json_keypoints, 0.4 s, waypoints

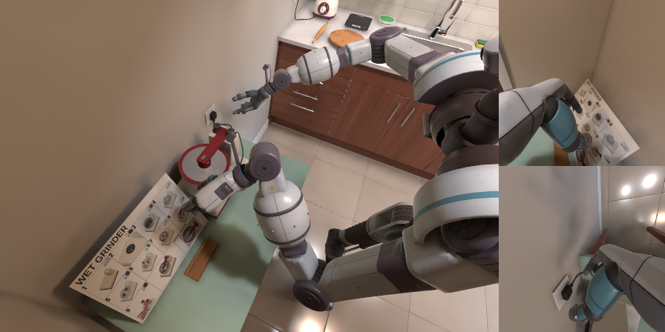R 740 -398 185, 74 67 -8, 5 -17 -98, 53, tips 21 8 153, 21 108 155, 8 54 93. L 634 212 362, 63 -11 -77, -18 -98 0, 32, tips 21 -22 153, 21 -94 155, 9 -54 92. Base. Camera 384 512 1030, 16 -56 -81, -94 -34 4
{"right": {"points": [652.0, -479.1, 195.2, 738.6, -392.2, 221.1, 742.0, -404.7, 149.5], "thumb": [21.4, 8.2, 153.2], "index": [20.9, 108.5, 154.8], "middle": [8.4, 54.5, 93.1]}, "left": {"points": [557.8, 225.3, 453.5, 629.1, 186.3, 361.4, 638.4, 237.7, 361.7], "thumb": [21.3, -21.6, 153.0], "index": [21.3, -94.5, 155.0], "middle": [8.8, -53.9, 92.3]}, "base": [0.0, 0.0, 0.000]}

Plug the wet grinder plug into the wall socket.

{"right": {"points": [583.3, -507.4, 284.9, 666.2, -413.2, 286.8, 670.2, -444.1, 220.2], "thumb": [21.4, 7.7, 153.2], "index": [21.0, 108.9, 154.8], "middle": [8.4, 54.5, 93.2]}, "left": {"points": [558.2, 225.7, 452.9, 629.4, 186.7, 360.8, 638.6, 238.4, 361.0], "thumb": [21.0, -20.9, 153.0], "index": [21.0, -94.3, 154.9], "middle": [8.8, -54.0, 92.5]}, "base": [0.3, 0.1, 0.000]}
